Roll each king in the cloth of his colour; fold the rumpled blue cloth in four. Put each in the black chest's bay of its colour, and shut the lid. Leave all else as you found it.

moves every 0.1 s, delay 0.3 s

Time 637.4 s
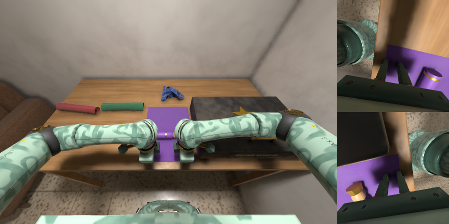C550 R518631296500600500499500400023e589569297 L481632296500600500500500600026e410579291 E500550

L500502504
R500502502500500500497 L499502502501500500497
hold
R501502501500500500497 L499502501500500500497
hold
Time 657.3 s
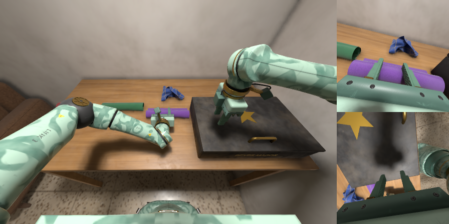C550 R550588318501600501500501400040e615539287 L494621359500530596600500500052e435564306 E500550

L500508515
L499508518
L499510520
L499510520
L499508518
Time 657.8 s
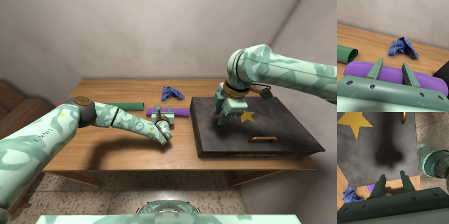C550 R550588318501600501500501400040e615539287 L494621365500529596600500500052e437563306 E500550

L499509518
L499509517e505507498
L499509514e504508498
L499507511
L499506506
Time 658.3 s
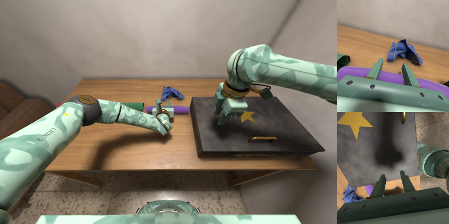C550 R550588318501600501500501400040e615539287 L494623376500530595600500500052e440562307 E500550

hold
L499505499
hold
L499504500
L499501500
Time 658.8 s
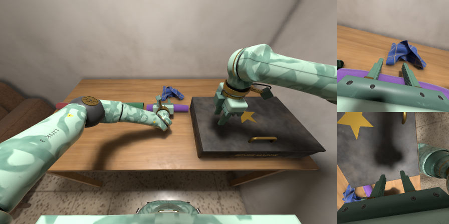C550 R550588317501600501500501400040e615539287 L494624381500531595600500500052e442563306 E500550

L499498501
L499494501
L500491499
L500490492
L500491484
L499493479
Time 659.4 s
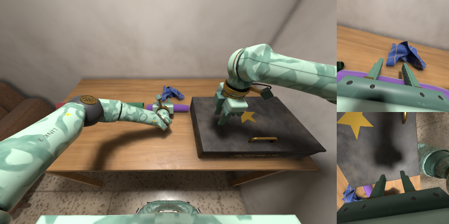C550 R550588317501600500500500400040e615539287 L494622381500531595600500500052e441562306 E500550

L500495479
L500498486
L500501493
L500503497
L500504498
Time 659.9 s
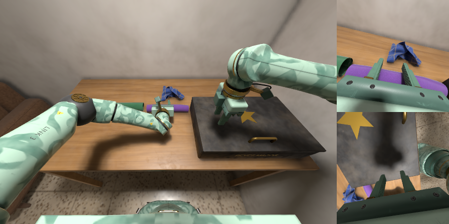C550 R550588317501600500500501400040e616539287 L494619372501531595600500499052e436561306 E500550

L500506499
L500507499
L500505499
L500503500
L500503504
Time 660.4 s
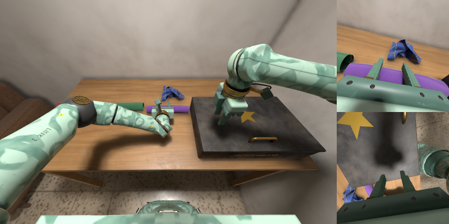C550 R550588317501600501500501400040e615539287 L494621371500531595600500500052e436563306 E500550

L500504510
L500504514e509496501
L500505517
L500505518
L500505518
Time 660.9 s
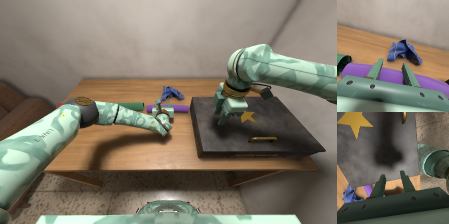C550 R550588317501600501500501400040e615539287 L494622374500530595600500500052e437563306 E500550

L500504516
L500503513
L500502507
hold
hold
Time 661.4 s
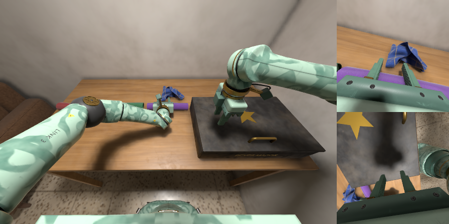C550 R550588318501600501500501400040e615539287 L494624384500531595600500500052e443563306 E500550

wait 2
L499498501
L499494502
L500489502
L500485500
L499482497
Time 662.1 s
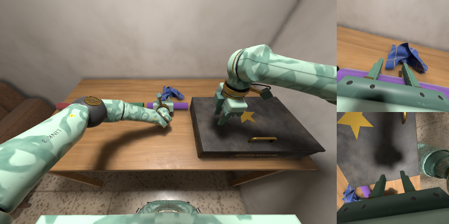C550 R550588318501600501500501400040e615539287 L494624385500531595600500500052e443563306 E500550

L498479495
L498475492e488482505
L497474489e489481505
L498483492e492488502
hold
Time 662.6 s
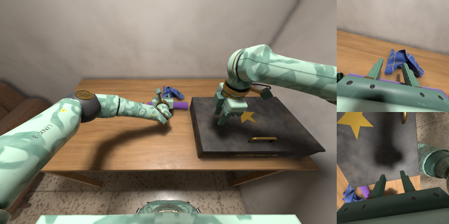C550 R550588318501600500500500400040e615539287 L494616384501531595600500499052e440558307 E500550

hold
hold
hold
B503500500
B507500500
